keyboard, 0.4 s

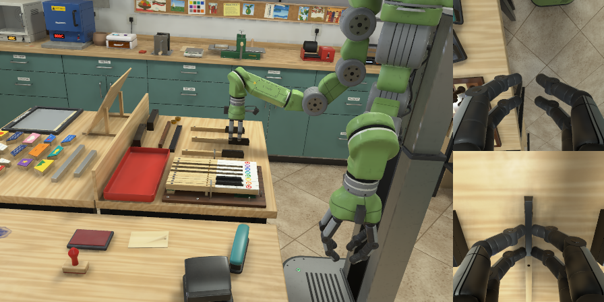R 72 643 1427, 0 100 0, -4 0 -100, 4, tips 19 -9 146, 18 11 145, -18 10 146, -18 -10 146. L 268 505 585, 0 100 0, 99 0 -12, 18, tips 19 17 147, 18 -17 146, -18 -17 146, -18 17 146. Base. Camera 677, 2 45 89, 100 -6 0

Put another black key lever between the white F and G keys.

R> a3 r16 s16 x4
